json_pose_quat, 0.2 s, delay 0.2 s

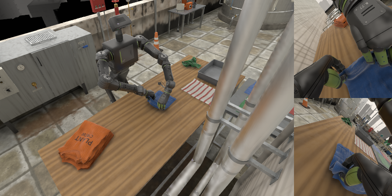R 431 -44 58, 1 7 -100, 5 100 7, 4, tips 16 43 122, 21 62 125, 4 61 125, -13 57 122, -28 57 109. L 576 -44 59, -1 0 -100, -10 100 0, 4, tips 17 -41 122, 21 -60 125, 4 -61 125, -13 -55 122, -27 -57 110. Base. Camera 1228 -813 1113, -54 49 -68, 70 71 -4
{"right": {"position": [0.431, -0.044, 0.058], "rotation": [0.004, 0.027, 0.999, 0.034], "gripper": 0.004, "thumb": [0.016, 0.043, 0.122], "index": [0.021, 0.062, 0.125], "middle": [0.004, 0.061, 0.125], "ring": [-0.013, 0.057, 0.122], "little": [-0.028, 0.057, 0.109]}, "left": {"position": [0.576, -0.044, 0.059], "rotation": [0.003, 0.050, -0.999, 0.000], "gripper": 0.004, "thumb": [0.017, -0.041, 0.122], "index": [0.021, -0.060, 0.125], "middle": [0.004, -0.061, 0.125], "ring": [-0.013, -0.055, 0.122], "little": [-0.027, -0.057, 0.110]}, "base": [0.000, 0.000, 0.000]}

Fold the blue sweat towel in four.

{"right": {"position": [0.431, -0.044, 0.059], "gripper": 0.000, "thumb": [0.018, 0.065, 0.111], "index": [0.020, 0.046, 0.119], "middle": [0.004, 0.053, 0.122], "ring": [-0.012, 0.056, 0.122]}, "left": {"position": [0.577, -0.045, 0.059], "gripper": 0.000, "thumb": [0.019, -0.064, 0.111], "index": [0.020, -0.044, 0.119], "middle": [0.004, -0.051, 0.121]}, "base": [0.000, 0.000, 0.001]}
